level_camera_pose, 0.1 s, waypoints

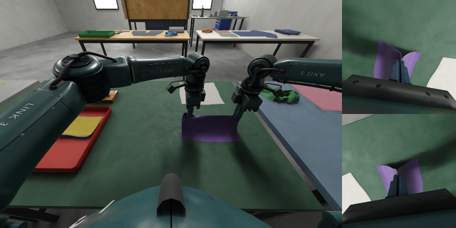R 276 353 365, -1 100 -1, -5 -1 -100, 2. L 81 352 379, 0 100 0, 5 0 100, 2. Base. Head 0 43. Camera 432, 0 68 73, 100 0 0
R569588341499600499495499400002 L520588345500600500505500600002 B500500500 E500500

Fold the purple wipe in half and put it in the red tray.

R569579341500600499493499400000 L520576345500600500507500600001 B500499500 E498499
